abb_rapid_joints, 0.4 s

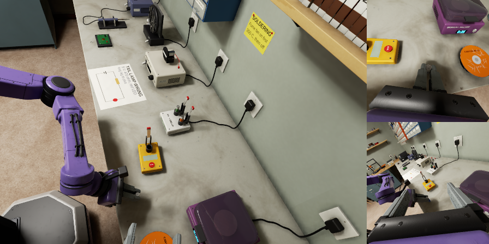R joints 153 96 29 108 -13 -62 137, 503 -300 255, 42 86 -30, 85 -49 -21, 94. L joints 62 5 94 96 -9 96 45, 498 -139 60, 67 -21 -71, -30 -95 0, 12. Torso joints 714. Camera 448 -359 783, 35 50 -79, 92 -36 17
T_ROB_R: MoveAbsJ [152.8,96.0,28.7,107.8,-12.7,-61.6,137.5], vmax, fine, tool0;
T_ROB_R: g_MoveTo 94.0;
T_ROB_L: MoveAbsJ [62.5,4.7,94.2,96.2,-9.1,96.5,44.6], vmax, fine, tool0;
T_ROB_L: g_MoveTo 12.3;
Set_torso [713.6];

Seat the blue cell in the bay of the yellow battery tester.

T_ROB_R: MoveAbsJ [152.8,95.9,28.8,107.9,-12.7,-61.5,137.6], vmax, fine, tool0;
T_ROB_L: MoveAbsJ [67.3,12.3,99.0,104.5,-5.5,103.0,40.3], vmax, fine, tool0;
T_ROB_L: g_MoveTo 0.3;
